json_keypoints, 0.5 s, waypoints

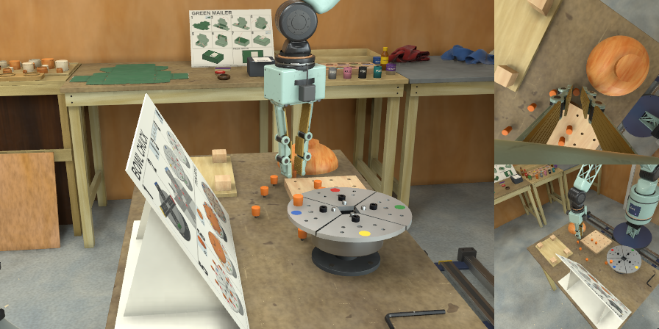R 863 -34 36, 0 0 -100, -93 -38 1, 24. Base. Camera 1117 1251 507, -11 -94 -34, -99 11 -1
{"arm": {"points": [863.3, -33.2, 156.3, 883.2, -25.3, 36.2, 842.2, -41.9, 36.4]}, "base": [0.0, 0.0, 0.000]}

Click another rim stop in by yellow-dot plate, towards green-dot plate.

{"arm": {"points": [862.0, -31.4, 166.8, 871.7, -27.8, 46.9, 853.1, -35.3, 46.8]}}
